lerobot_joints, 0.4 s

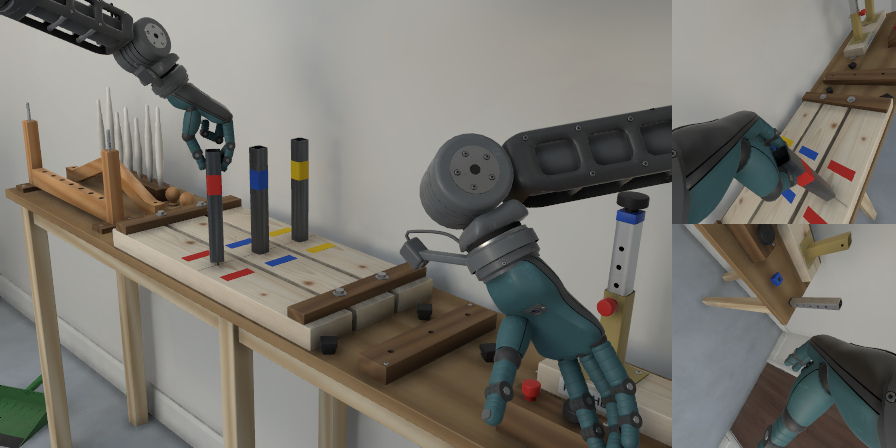R joints 0 44 -121 121 13 -104 154, -235 -245 197, -76 -11 -64, 45 -79 -41, 96, tips 15 -12 123, 21 106 124, 4 106 125, -13 107 122. L joints -9 70 -25 107 91 -39 -55, 376 334 225, -1 1 -100, -48 88 1, 9, tips 18 -35 123, 23 -68 126, 5 -50 121, -10 -43 56. Torso joints 611. Base. Camera -816 -217 565, 91 25 -33, 27 -96 1
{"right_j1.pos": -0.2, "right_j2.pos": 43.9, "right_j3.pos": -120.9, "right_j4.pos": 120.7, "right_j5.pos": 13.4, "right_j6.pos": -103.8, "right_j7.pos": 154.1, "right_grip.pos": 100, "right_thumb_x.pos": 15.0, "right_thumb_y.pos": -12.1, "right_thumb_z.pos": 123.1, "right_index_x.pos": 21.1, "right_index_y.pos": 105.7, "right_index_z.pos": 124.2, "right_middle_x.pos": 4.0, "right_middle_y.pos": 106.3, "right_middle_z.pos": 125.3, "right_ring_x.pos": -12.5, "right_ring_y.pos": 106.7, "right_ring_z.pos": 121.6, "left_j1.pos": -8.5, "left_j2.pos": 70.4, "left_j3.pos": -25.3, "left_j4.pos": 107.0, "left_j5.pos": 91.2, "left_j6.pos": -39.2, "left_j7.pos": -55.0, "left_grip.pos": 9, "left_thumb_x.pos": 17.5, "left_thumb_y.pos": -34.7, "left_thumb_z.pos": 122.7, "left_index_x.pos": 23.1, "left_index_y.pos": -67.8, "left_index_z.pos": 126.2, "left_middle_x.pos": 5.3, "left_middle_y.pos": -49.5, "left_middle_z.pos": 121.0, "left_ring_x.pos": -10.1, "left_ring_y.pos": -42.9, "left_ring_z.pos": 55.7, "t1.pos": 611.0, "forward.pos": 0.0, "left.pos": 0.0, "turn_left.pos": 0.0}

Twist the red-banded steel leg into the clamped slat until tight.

{"right_j1.pos": -0.3, "right_j2.pos": 44.0, "right_j3.pos": -121.0, "right_j4.pos": 120.7, "right_j5.pos": 13.3, "right_j6.pos": -103.8, "right_j7.pos": 154.1, "right_grip.pos": 100, "right_thumb_x.pos": 14.9, "right_thumb_y.pos": -12.0, "right_thumb_z.pos": 123.1, "right_index_x.pos": 21.1, "right_index_y.pos": 105.6, "right_index_z.pos": 124.2, "right_middle_x.pos": 3.9, "right_middle_y.pos": 106.3, "right_middle_z.pos": 125.3, "right_ring_x.pos": -12.6, "right_ring_y.pos": 106.7, "right_ring_z.pos": 121.6, "left_j1.pos": 11.7, "left_j2.pos": 58.2, "left_j3.pos": -34.1, "left_j4.pos": 94.0, "left_j5.pos": 94.4, "left_j6.pos": -76.1, "left_j7.pos": -96.1, "left_grip.pos": 0, "left_thumb_x.pos": 19.4, "left_thumb_y.pos": -74.3, "left_thumb_z.pos": 98.8, "left_index_x.pos": 19.4, "left_index_y.pos": -34.2, "left_index_z.pos": 111.2, "left_middle_x.pos": 5.4, "left_middle_y.pos": -50.9, "left_middle_z.pos": 122.1, "left_ring_x.pos": -10.0, "left_ring_y.pos": -42.1, "left_ring_z.pos": 56.2, "t1.pos": 611.0, "forward.pos": 0.0, "left.pos": 0.0, "turn_left.pos": 0.0}
